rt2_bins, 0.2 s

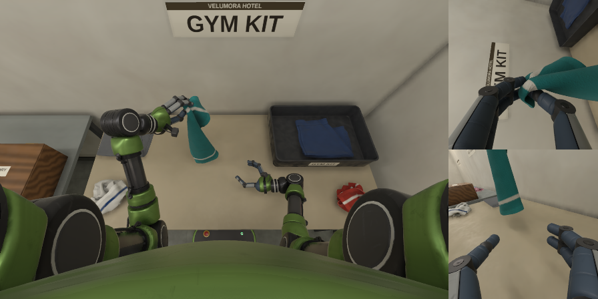R 406 -99 150, 62 74 -26, 77 -64 0, 78, tips 0 -48 146, 12 47 147, -12 47 147. L 527 127 501, 72 -68 -17, -13 12 -98, 0, tips 0 9 144, 12 -4 146, -12 -5 147. Base. Head 0 64. Camera 94 0 1028, 44 0 -90, 0 -100 0

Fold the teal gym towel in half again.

0 128 128 128 128 128 128 96 128 128 128 128 128 128 128 128 128 128 149 125 128 128 154 255 128 128 128 128 128 128 128 128 128 128 128 128 128 128
